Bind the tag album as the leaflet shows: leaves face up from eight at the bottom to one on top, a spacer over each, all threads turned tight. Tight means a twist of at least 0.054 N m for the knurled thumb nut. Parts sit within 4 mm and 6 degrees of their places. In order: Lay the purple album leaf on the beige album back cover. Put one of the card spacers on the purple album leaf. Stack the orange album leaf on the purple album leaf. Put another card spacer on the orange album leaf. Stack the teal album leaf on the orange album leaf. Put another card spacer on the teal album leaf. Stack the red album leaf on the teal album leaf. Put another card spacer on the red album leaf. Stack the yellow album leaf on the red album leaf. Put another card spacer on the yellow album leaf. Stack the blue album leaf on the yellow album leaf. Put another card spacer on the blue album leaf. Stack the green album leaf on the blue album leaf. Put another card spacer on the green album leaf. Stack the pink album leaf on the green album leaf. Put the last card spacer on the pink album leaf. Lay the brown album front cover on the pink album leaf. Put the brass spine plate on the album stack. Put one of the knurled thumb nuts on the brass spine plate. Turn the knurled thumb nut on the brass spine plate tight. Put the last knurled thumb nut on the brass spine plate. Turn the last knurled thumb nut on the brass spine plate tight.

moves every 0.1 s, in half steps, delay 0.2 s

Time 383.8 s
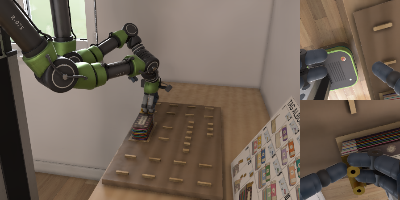C522 R504627533499600499460498408004t500489628i512506629m488513630e433565460 L490614590500600500585500447054t500536633i512465634m488465634e419577536

R497498501501508498500
hold
R498498499i500502501
hold
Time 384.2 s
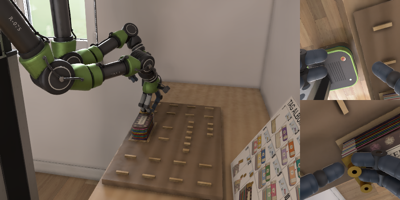C522 R504626534500600500444500417012t500485628i512510629m488517630e431566459 L491614590500600500585500447054t500536633i512465634m488465634e419577536

R498498499500498500500
R495498497498468499500
R492498498498428499500i500501500
R492498498498388499500
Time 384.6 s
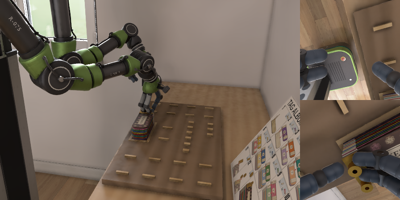C522 R504626534500600501443500418013t500485628i512512630m488517630e431566459 L491614590500600500585500447054t500536633i512465634m488465634e419577536

R494498499500360500500m500498500
R496498500502344501500
R495496502504336502500i500499500
R495496502505346503500t500504501i500501501m500495500
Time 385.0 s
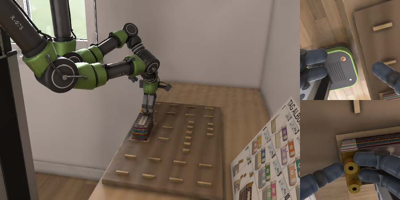C522 R503627533500600498487498401013t500485628i512513630m488516630e435564460 L490614590500600500585500447054t500536633i512465634m488465634e419577536

R495494502504374505500
R496494500503432504500t500504501m500495500
R496494500501516503500t500505500m500501500
R498496499500590500500t500501499i500499499m500499499
